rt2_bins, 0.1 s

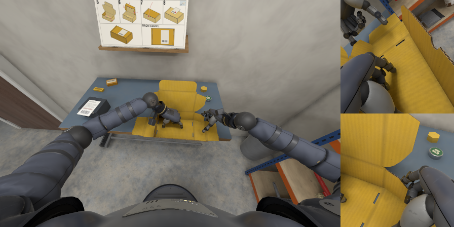R 478 -181 901, -1 50 -87, 100 -5 -3, 61, tips 15 -4 124, 15 100 125, 6 44 74, -10 40 66, -22 39 59. L 473 -16 865, 0 -1 -100, 5 100 -1, 62, tips 16 6 124, 15 -97 125, 6 -44 74, -10 -40 66, -22 -39 59. Base. Head 0 52. Camera 122 0 1433, 62 0 -79, 0 -100 0

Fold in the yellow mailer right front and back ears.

0 125 138 127 128 128 128 94 128 128 128 128 128 128 128 128 128 128 128 128 128 128 128 128 128 128 128 128 128 96 128 128 128 128 128 128 128 128 128 128 128 128 128 128 128 128 128 128 128 128
